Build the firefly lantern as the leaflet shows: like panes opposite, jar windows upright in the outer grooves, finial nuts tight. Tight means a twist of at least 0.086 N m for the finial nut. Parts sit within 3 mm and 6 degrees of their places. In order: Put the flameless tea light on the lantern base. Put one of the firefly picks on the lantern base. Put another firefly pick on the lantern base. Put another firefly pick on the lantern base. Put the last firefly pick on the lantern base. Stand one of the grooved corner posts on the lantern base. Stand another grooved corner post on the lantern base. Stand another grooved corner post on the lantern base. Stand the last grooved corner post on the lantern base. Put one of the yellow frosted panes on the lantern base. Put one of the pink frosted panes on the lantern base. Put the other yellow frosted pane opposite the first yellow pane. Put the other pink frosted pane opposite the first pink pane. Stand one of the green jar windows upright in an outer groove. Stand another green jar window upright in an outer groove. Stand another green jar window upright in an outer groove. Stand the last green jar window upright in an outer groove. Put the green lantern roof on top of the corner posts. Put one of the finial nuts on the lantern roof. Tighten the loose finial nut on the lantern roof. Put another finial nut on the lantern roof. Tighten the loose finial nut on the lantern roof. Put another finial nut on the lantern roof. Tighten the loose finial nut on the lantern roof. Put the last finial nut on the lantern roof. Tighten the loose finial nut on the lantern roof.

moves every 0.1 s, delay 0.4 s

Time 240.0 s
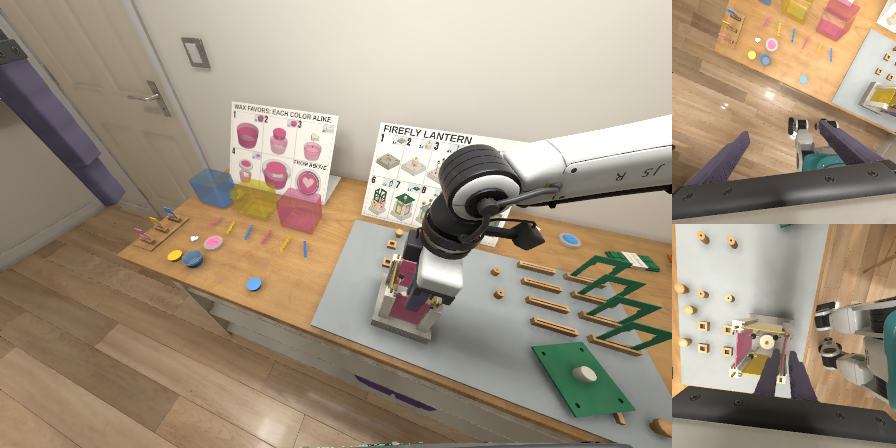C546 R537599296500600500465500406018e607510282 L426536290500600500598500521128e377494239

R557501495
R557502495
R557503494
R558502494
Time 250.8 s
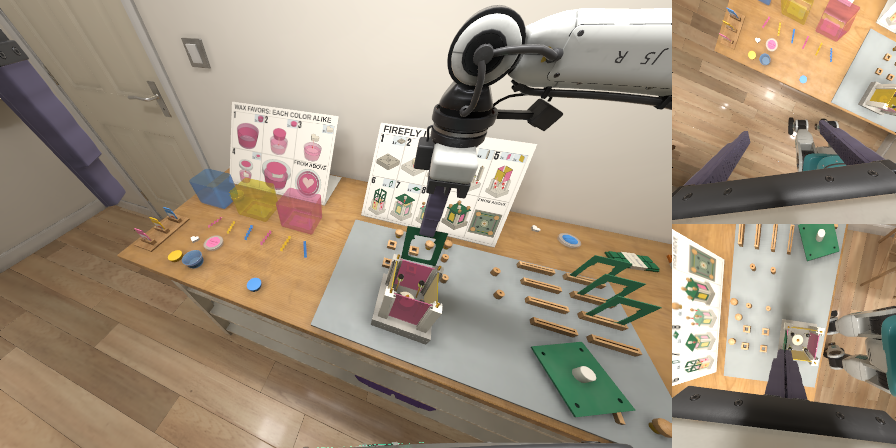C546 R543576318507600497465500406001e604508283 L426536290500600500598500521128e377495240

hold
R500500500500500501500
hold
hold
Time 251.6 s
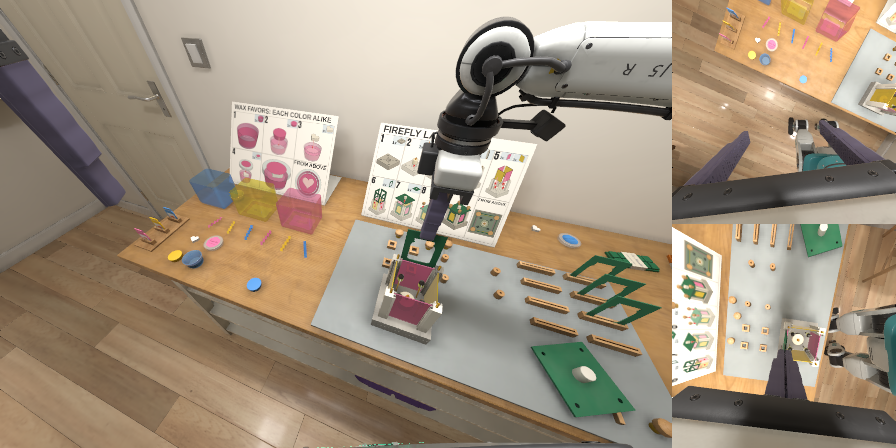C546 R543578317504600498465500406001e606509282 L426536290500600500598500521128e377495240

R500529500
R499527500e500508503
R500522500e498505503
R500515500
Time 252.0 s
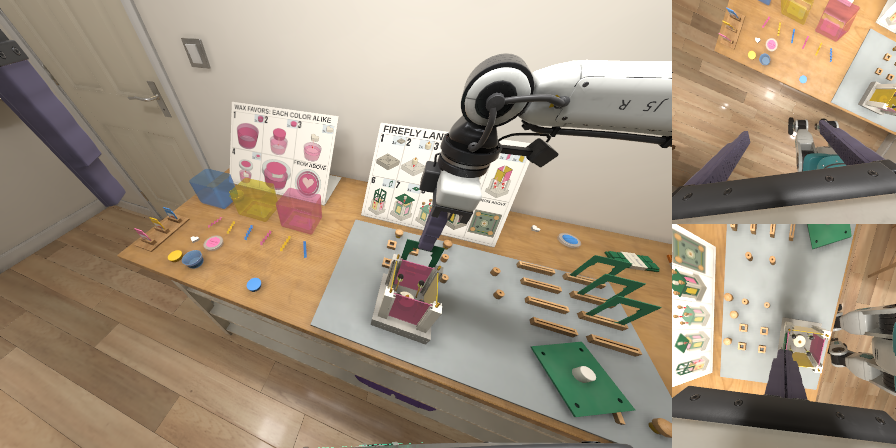C546 R544587317500600500466500406001e610514280 L426536290500600500598500521128e377495240

R500508500
hold
hold
R500500500500500500517
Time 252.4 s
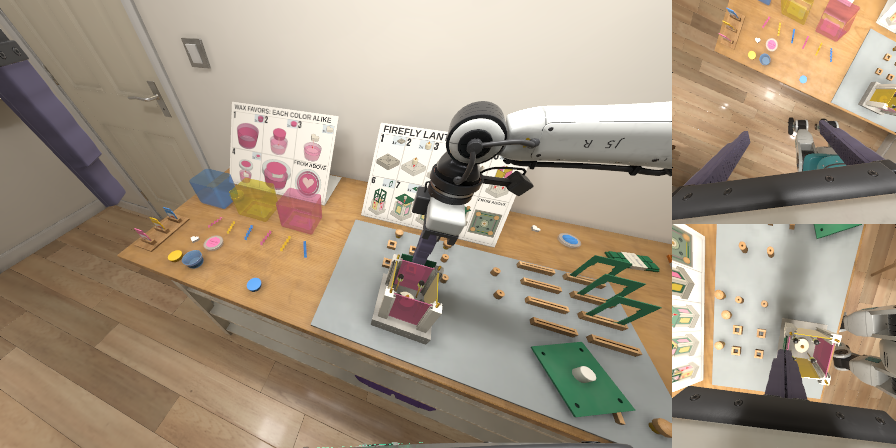C546 R545598317500600500466500406001e610518282 L426536290500600500598500521128e377495240

hold
hold
hold
R501498499
R508489498
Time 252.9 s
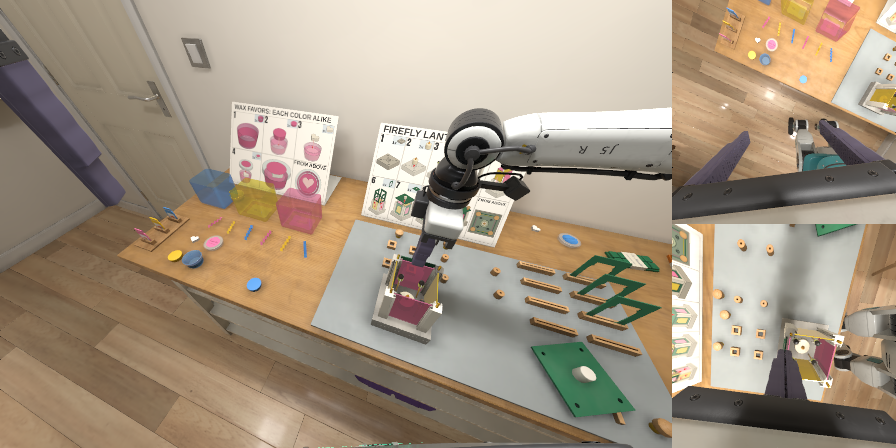C546 R544599317500600500466500406001e610518282 L426536290500600500598500521128e377495240

R518481497
R536485494
R551493491
R558498490
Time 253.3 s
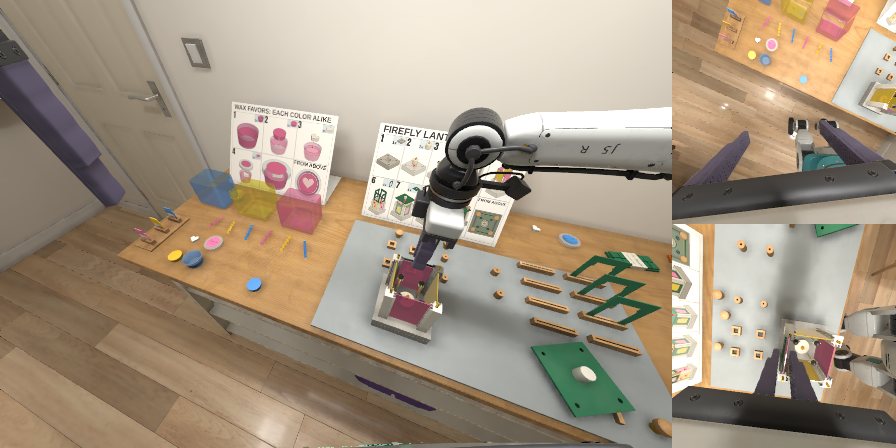C546 R545598316500600500466500406018e610518282 L426536290500600500598500521128e377495240

R560501490
R559502490e526512456
R559502490
R559502490
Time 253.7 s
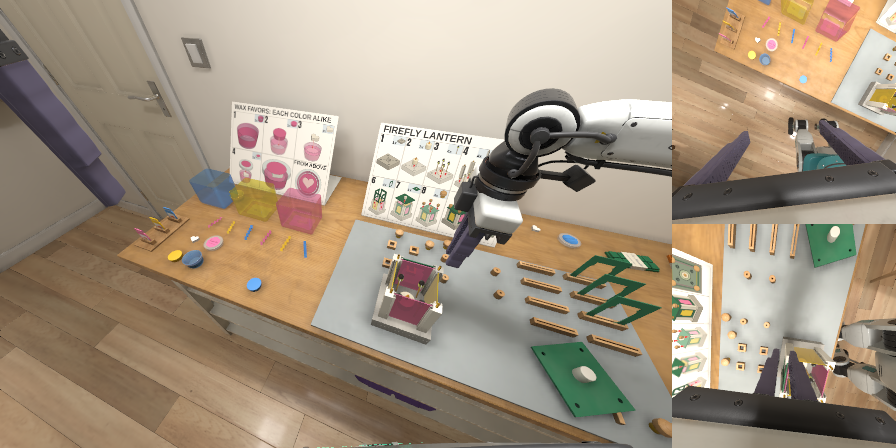C546 R563592314499600500466500406018e621519271 L426536290500600500598500521128e377495240

R560502490
R560502490
R560502490
R560502490
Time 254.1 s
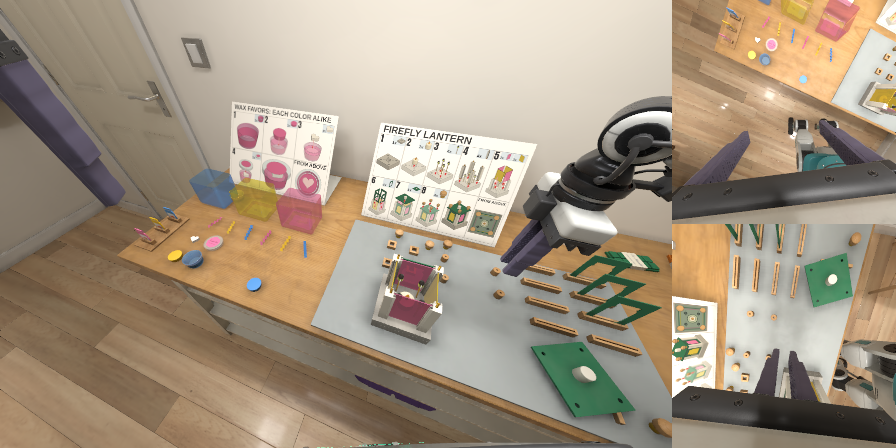C546 R589593309499600500466500406018e633526251 L426536290500600500598500521128e377495240

R560502490
R560503490
R558505490
R553509492
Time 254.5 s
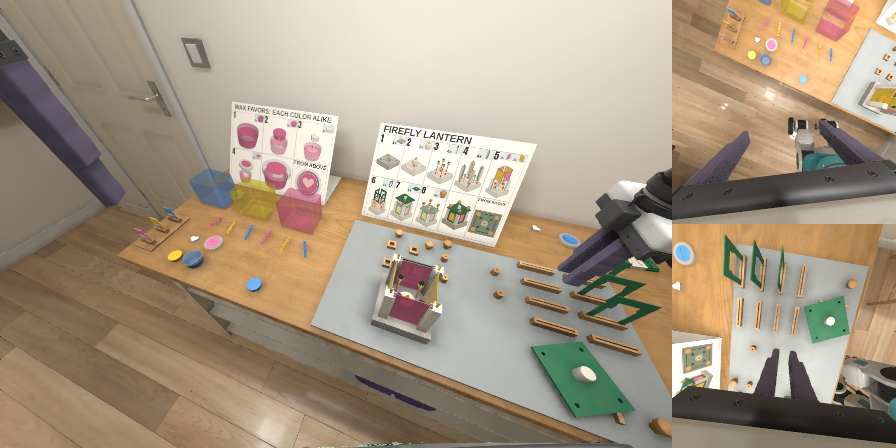C546 R616594304499600500466500406018e638534234 L426536290500600500598500521128e377495240

R546514494
R532517496
R517518498e499504499
R507511500
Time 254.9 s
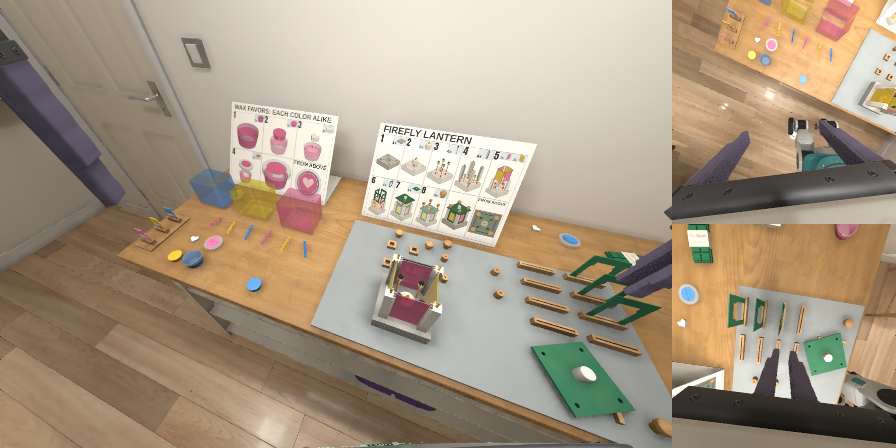C546 R641596299499600500466499406018e638538225 L426536290500600500598500521128e377495240

hold
hold
R500500500
hold
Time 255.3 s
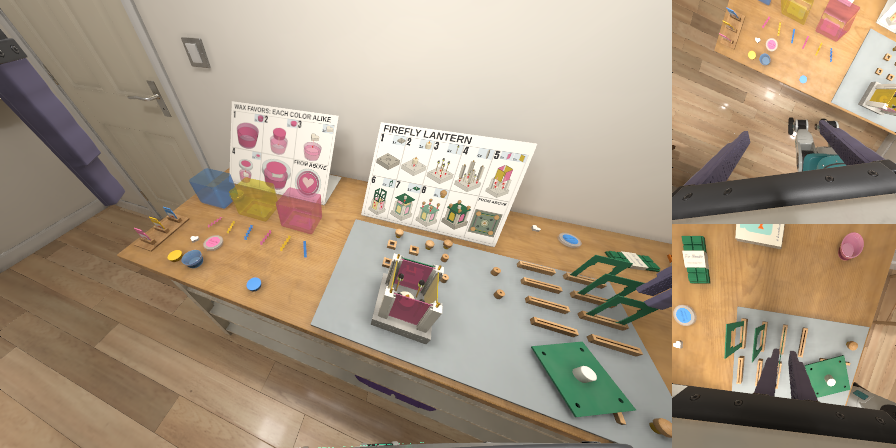C546 R653603297499600499466499406018e638538224 L426536290500600500598500521128e377494240

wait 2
R501506500
R502512500
R501512500
R500510500
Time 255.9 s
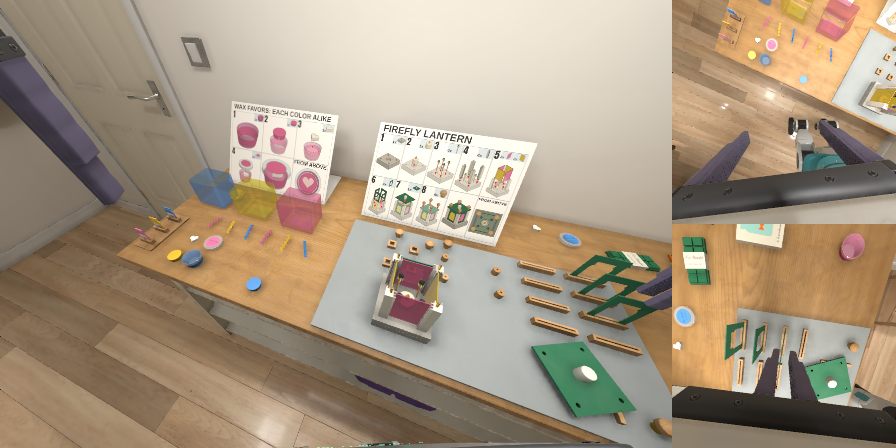C546 R653603297500600500466500406018e638538224 L426536290500600500598500521128e377494240

R500506500
hold
hold
R500500500501500500482
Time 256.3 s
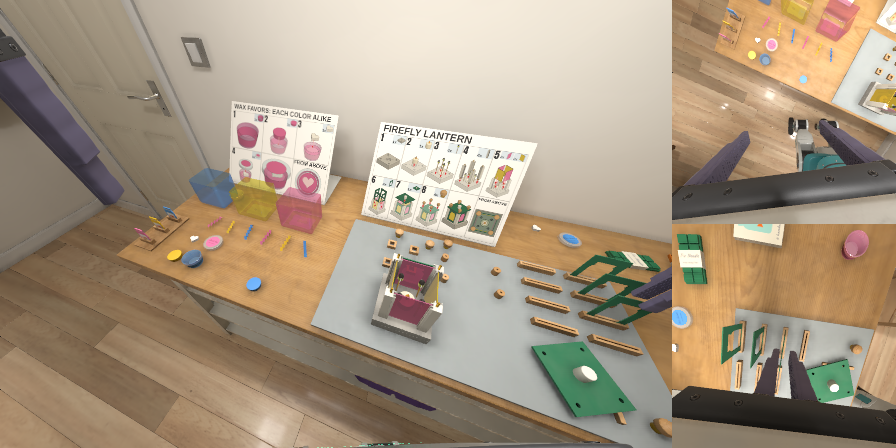C546 R654607297500600500466500406018e638538224 L426536290500600500598500521128e377494240

hold
hold
hold
R500498500
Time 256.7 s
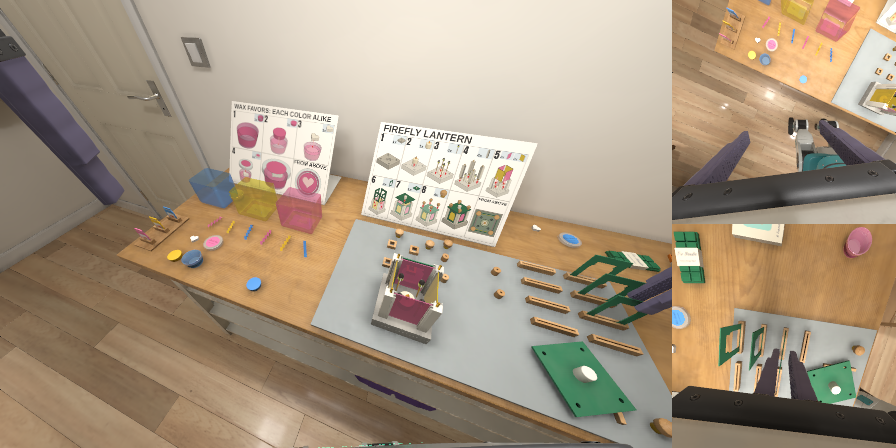C546 R654608297500600500466500406018e638538224 L426536290500600500598500521128e377494240

R500488500
R497476500
R483470502499502500500
R467469504499504500500
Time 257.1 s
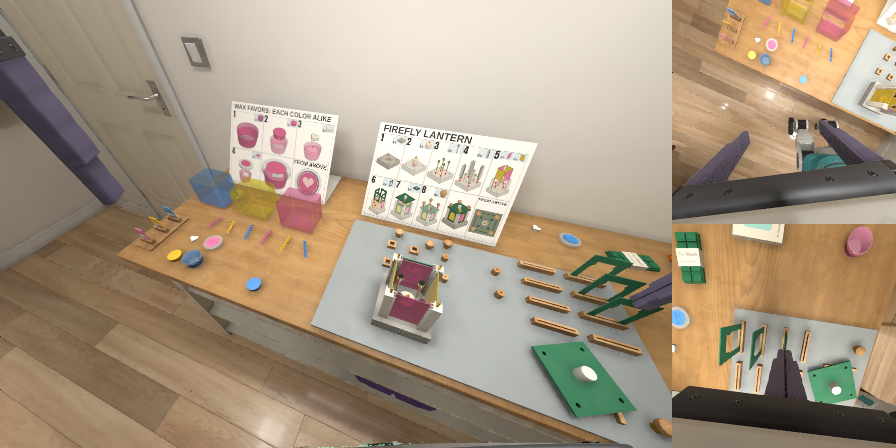C546 R654608297500600500466500406001e638539223 L426536290500600500598500521128e377494240

R453473505499509499500
R445478505499515499500
R442482506499519500500
R442484506499522500500
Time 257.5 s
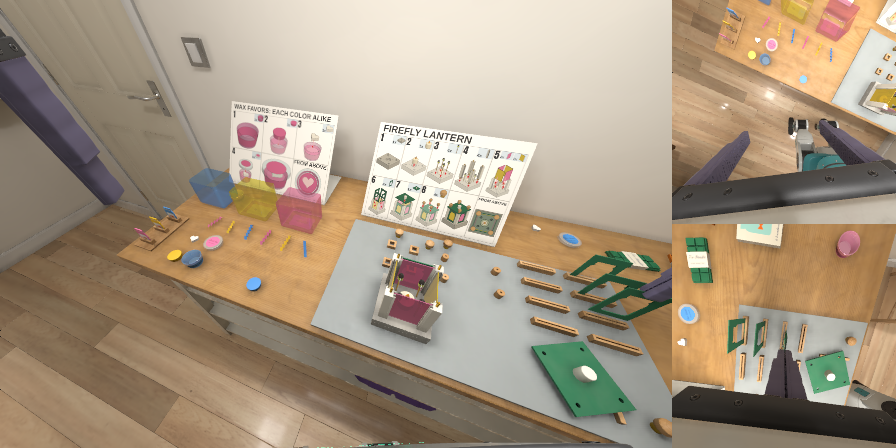C546 R649597298500600500464500407001e638538224 L426536290500600500598500521128e377494240

R441484506499525500500
R440484506499526501500e496482529 Le499500500
R440484507499528501500
R441483507499529500500
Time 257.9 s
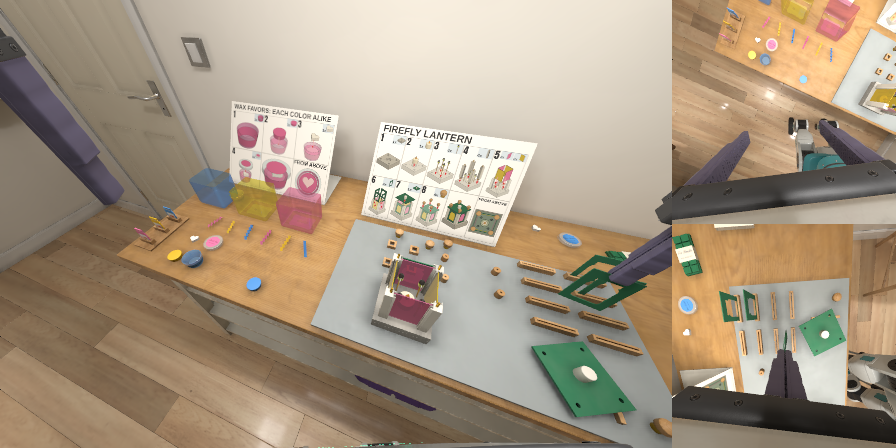C546 R625588301502600499443501418001e638536228 L426536290500600500598500521128e377494240

R440484506499529500500
R440484506499529501500
R440484506499528501500e478472538
R440484506499528501500e473471538
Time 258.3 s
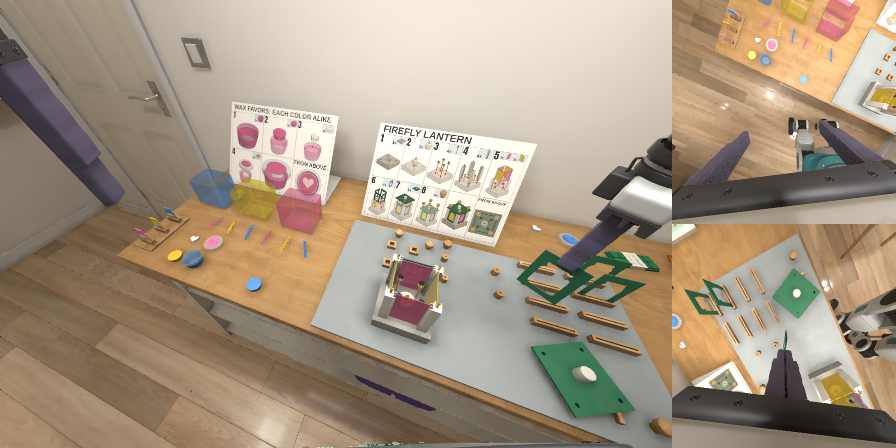C546 R599581304502600498414501448001e636529240 L426536290500600500598500521128e377495240

R439483506499526501500e469471536
R439484507499524502500
R440485507499522502500
R440488507499519501500
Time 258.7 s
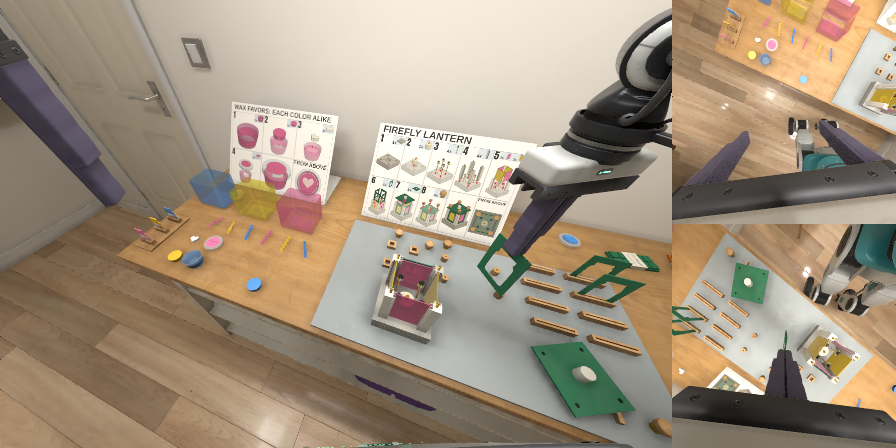C546 R572574306502600495401501489001e629518258 L426536290500600500598500521128e377495240

R445497506499513501500
R454507505500508501500
R473516504
R491520502e495503505
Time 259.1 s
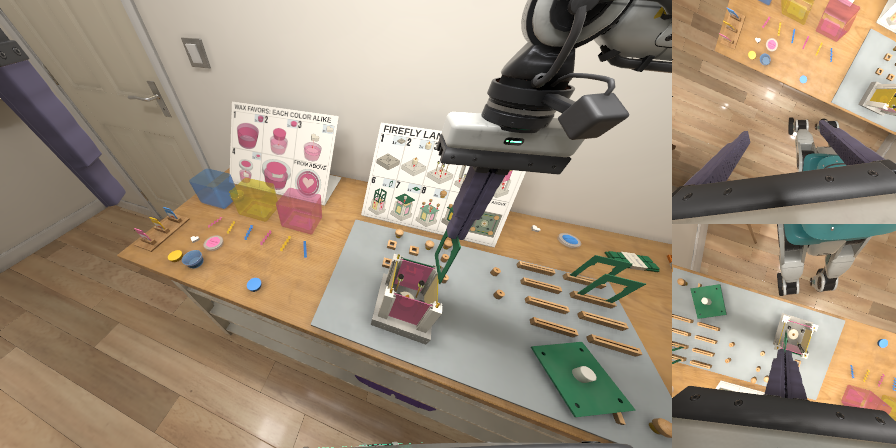C546 R546567309499600494403501524001e613506274 L426536290500600500598500521128e377495240

R499514500
hold
hold
hold
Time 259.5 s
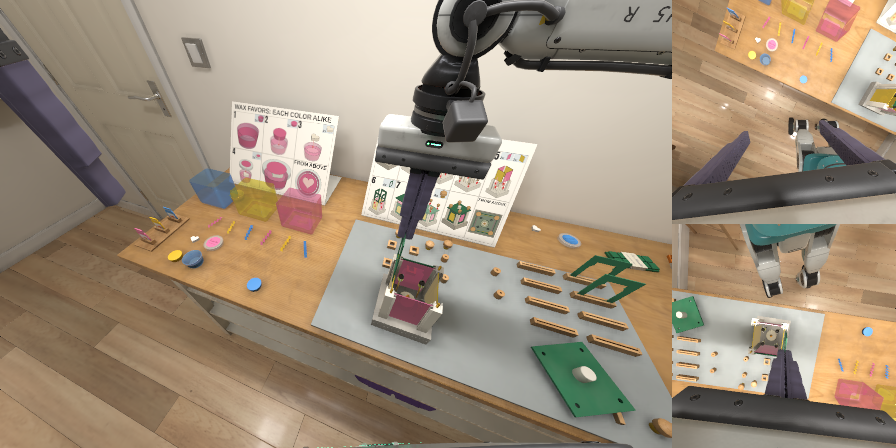C546 R530571311499600493406501534001e599502284 L426536290500600500598500521128e377495240

hold
hold
hold
hold
hold
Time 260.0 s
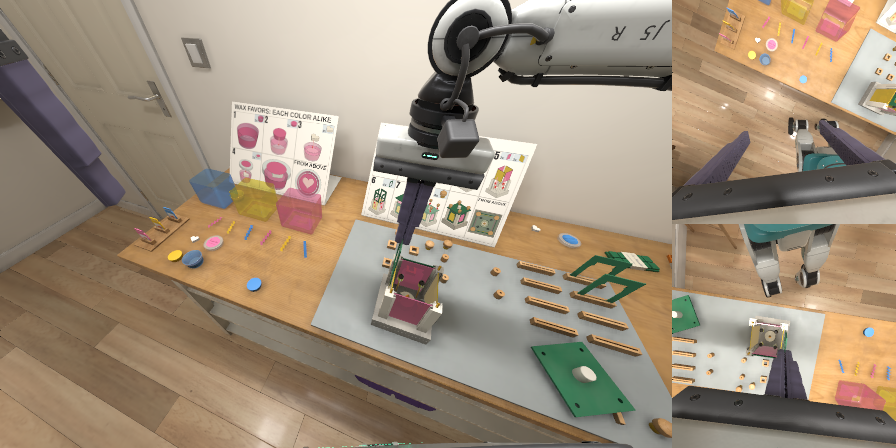C546 R529573311498600493406500534001e599503284 L426536290500600500598500521128e377495240

R500501501
R501503501500501501500
R501505501
R501505500
R500504500
R500503501
hold
R501501501
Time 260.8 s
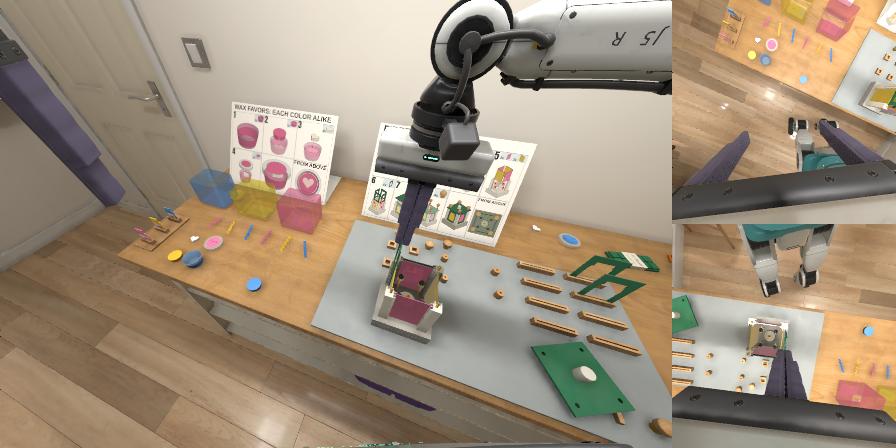C546 R530574311497600494406499535001e600504284 L426536290500600500598500521128e377495240

R501502501
R500504501
R499505500
R499504498502500499500
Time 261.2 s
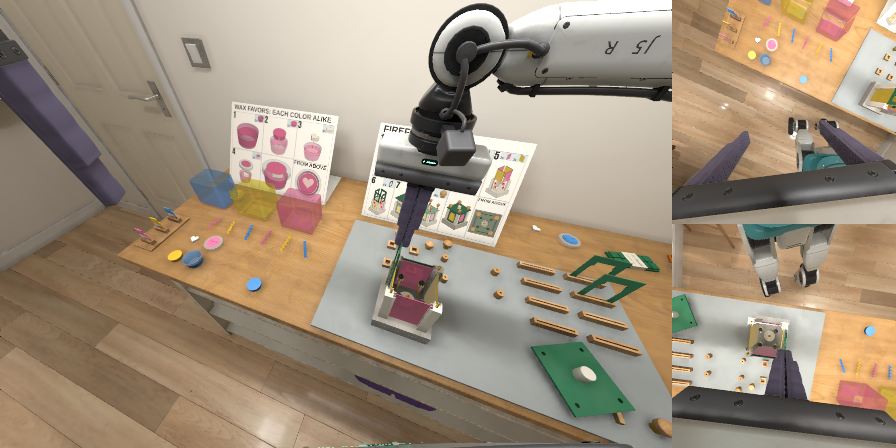C546 R530575311497600494406499535001e600504284 L426536290500600500598500521128e377495240

R499503497503500499500
hold
hold
R500509498502500499500
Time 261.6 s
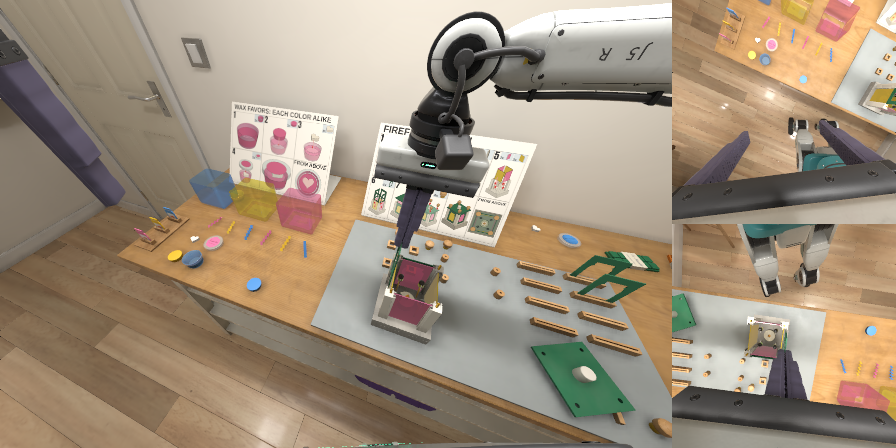C546 R530577312497600493406499535001e600505284 L426536290500600500598500521128e377495240

R499519496504500498500
R499526497
R500528500
R500529501
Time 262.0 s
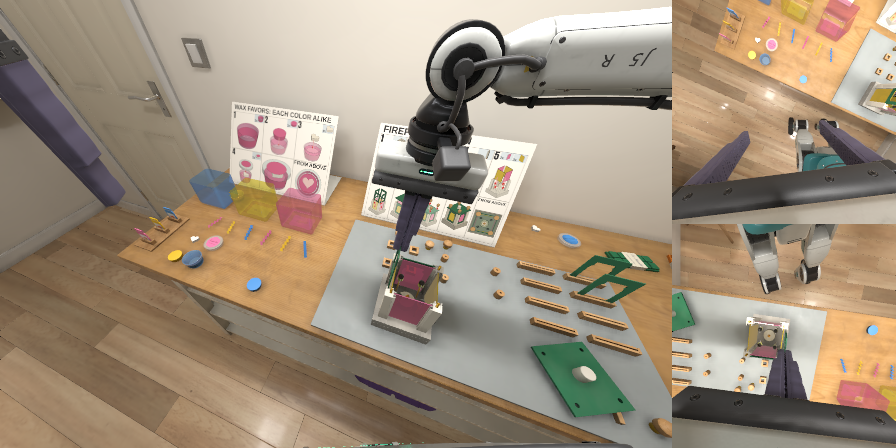C546 R530578311498600496406499535001e600505284 L426536290500600500598500521128e377495240

R500527500
R500522500
R500515500
R500507500
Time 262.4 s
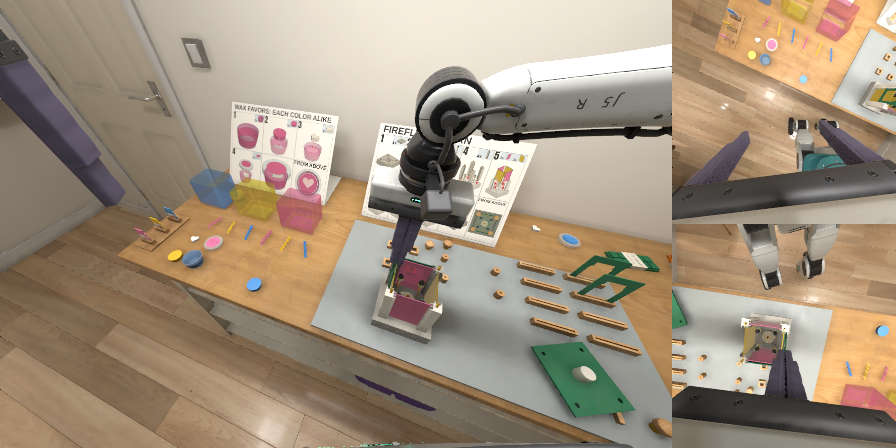C546 R530588310500600500406500535001e600508286 L426536290500600500598500521128e377495240

hold
hold
R500500500
R500500500500500500517
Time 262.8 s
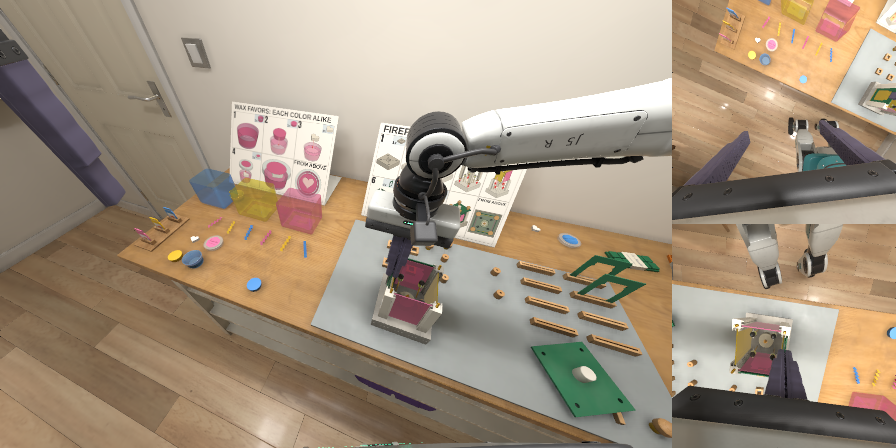C546 R529598310500600500406500535001e599512288 L426536290500600500598500521128e377495240

hold
hold
hold
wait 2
R501499500
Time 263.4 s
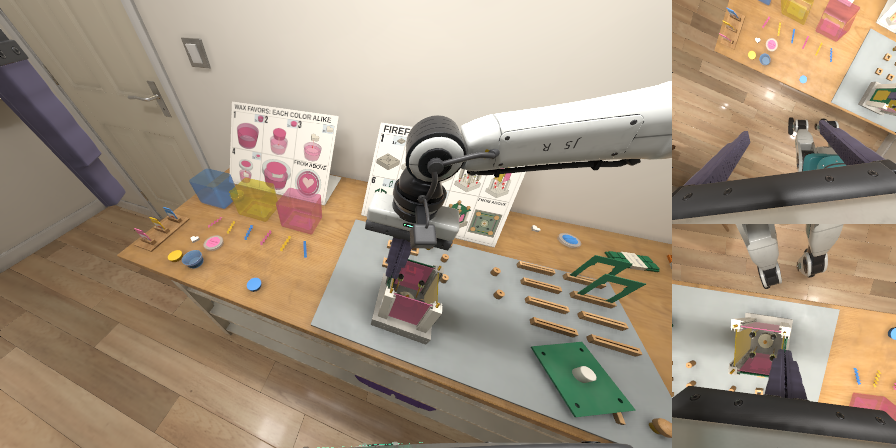C546 R529598310500600500406500535001e599513288 L426536290500600500598500521128e377495240

R507491500
R516483500e514491488
R533484501500505500500
R548491500500510500500
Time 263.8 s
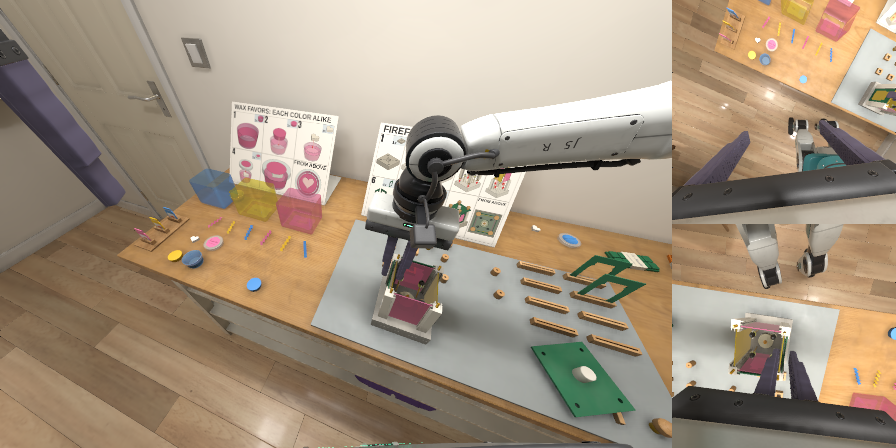C546 R529598310500600500406500535018e599513288 L426536290500600500598500521128e377495240

R556497500500514500500
R557500501500518499500
R557502501500521499500
R557502500500523499500e529513462
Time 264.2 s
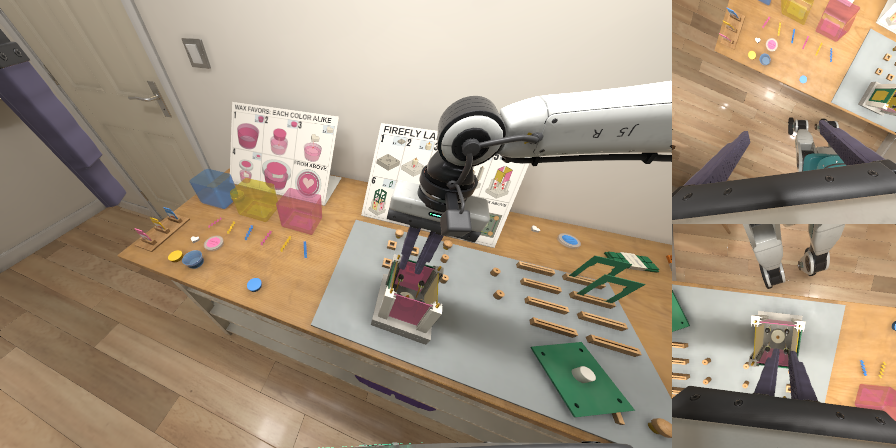C546 R540593310499600500408500540018e606511283 L426537290500600500598500521128e377495240

R557501500500524499500e524513463
R557501501500525499500e521516464
R557502501499526499500
R557502501499527499500
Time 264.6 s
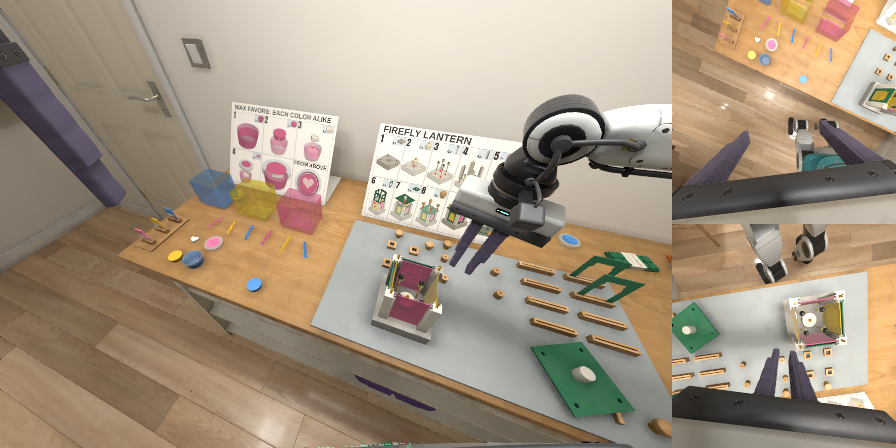C546 R566593310499600500424499564018e624517266 L426537290500600500598500521128e377495240

R557502501500527499500
R557501501500527499500
R557501501500526499500
R557502501500525498500
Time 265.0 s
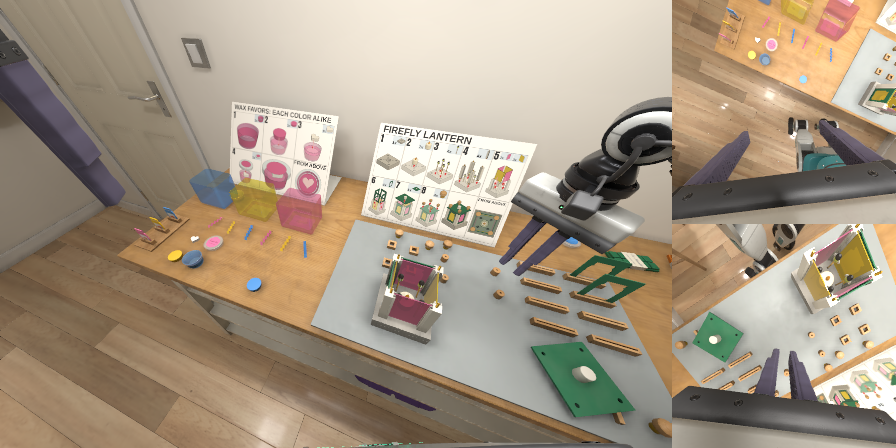C546 R591593310499600500454499589018e633524250 L426536290500600500598500521128e377495240

R557502501500523498500
R557501501500522499500
R558502502500520499500
R556505502500517499500
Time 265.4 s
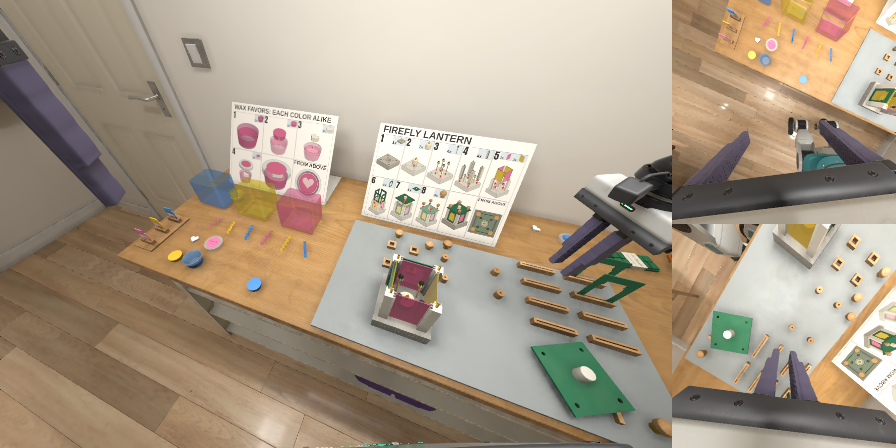C546 R616594310499600500493500600018e637531238 L426536290500600500598500521128e377495240

R550509502500512499500
R542513501500507499500
R528516501500503498500
R515517502
